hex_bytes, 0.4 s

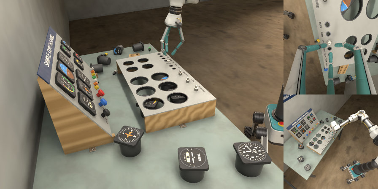R 105 445 1119, -17 98 5, -94 -17 31, 32, tips 0 -22 200, 20 11 199, -20 11 199. Base. Camera 1392, -4 53 85, 100 8 0

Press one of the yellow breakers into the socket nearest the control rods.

800800800800800800D1380080080080080080080080080081583B69F
